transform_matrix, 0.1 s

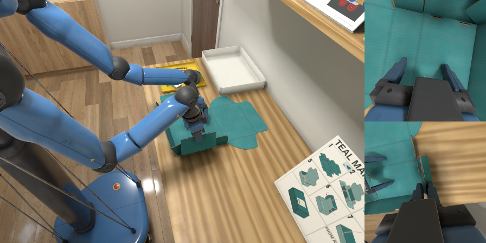R 532 -104 143, 21 -1 -98, 1 -100 1, 18. L 587 65 20, 0 -50 -87, -100 0 0, 93. Base. Camera 323 -628 867, 18 64 -75, 96 -28 -2
right matrix: 0.978 0.006 0.210 0.532 0.008 -1.000 -0.009 -0.104 0.209 0.011 -0.978 0.143; gripper: 0.018
left matrix: -0.001 -1.000 0.000 0.587 -0.866 0.000 -0.500 0.065 0.500 0.000 -0.866 0.020; gripper: 0.093
base: 0.000 0.000 0.000

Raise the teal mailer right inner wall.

right matrix: 0.978 0.010 0.210 0.535 0.010 -1.000 0.001 -0.104 0.210 0.002 -0.978 0.142; gripper: 0.024
left matrix: 0.005 -1.000 0.004 0.586 -0.868 -0.006 -0.497 0.064 0.497 -0.001 -0.868 0.007; gripper: 0.094
base: 0.000 0.000 -0.001
